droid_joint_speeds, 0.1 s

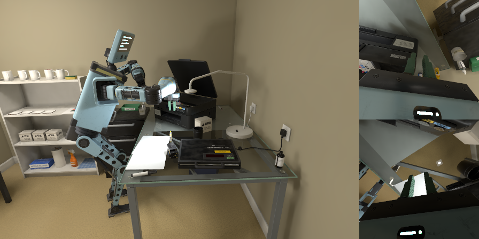R joints 115 51 -82 106 90 -96 5, 497 -258 194, 0 0 -100, 77 -64 0, 26. L joints 140 31 -107 134 86 -83 123, 393 128 204, 28 12 -95, -38 93 1, 19. Torso joints 395. Base. Camera 19 -1606 621, 35 87 -34, 92 -38 -3

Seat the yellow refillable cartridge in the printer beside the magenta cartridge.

[-0.31, 0.73, 0.01, 0.36, -0.13, 0.26, -0.84, 0.76, 0.00, 0.00, 0.00, -0.01, 0.00, 0.00, -0.01, 0.83, 0.000, 0.000, 0.000, 0.00]
